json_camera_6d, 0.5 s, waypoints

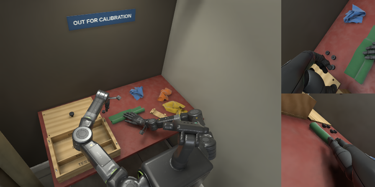R -71 255 1466, -41 49 77, -69 -72 9, 31, tips 56 103 75, 27 145 95, 4 154 102, -17 145 97, -40 124 84. L -244 102 1310, -8 77 63, 8 64 -77, 36, tips 15 -21 124, 24 -73 125, 6 -72 125, -10 -40 66, -21 -39 60. Base. Camera 2026, 9 -71 -69
{"right": {"position": [-0.071, 0.255, 1.466], "rotation": [-0.593, 0.494, -0.635, -0.693, -0.715, 0.091], "gripper": 0.031, "thumb": [0.056, 0.103, 0.075], "index": [0.027, 0.145, 0.095], "middle": [0.004, 0.154, 0.102], "ring": [-0.017, 0.145, 0.097], "little": [-0.040, 0.124, 0.084]}, "left": {"position": [-0.244, 0.102, 1.310], "rotation": [0.993, 0.008, 0.115, 0.083, 0.637, -0.767], "gripper": 0.036, "thumb": [0.015, -0.021, 0.124], "index": [0.024, -0.073, 0.125], "middle": [0.006, -0.072, 0.125], "ring": [-0.010, -0.040, 0.066], "little": [-0.021, -0.039, 0.060]}, "base": [0.000, 0.000, 0.000]}

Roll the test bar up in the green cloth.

{"right": {"position": [-0.082, 0.245, 1.481], "rotation": [-0.594, 0.491, -0.637, -0.694, -0.713, 0.098], "gripper": 0.031, "thumb": [0.056, 0.103, 0.074], "index": [0.026, 0.143, 0.096], "middle": [0.004, 0.153, 0.102], "ring": [-0.017, 0.144, 0.097], "little": [-0.040, 0.122, 0.085]}, "left": {"position": [-0.244, 0.102, 1.310], "rotation": [0.993, 0.008, 0.115, 0.084, 0.636, -0.767], "gripper": 0.036, "thumb": [0.015, -0.022, 0.124], "index": [0.024, -0.073, 0.125], "middle": [0.006, -0.072, 0.126], "ring": [-0.010, -0.040, 0.065], "little": [-0.021, -0.039, 0.060]}, "base": [0.000, 0.000, 0.000]}
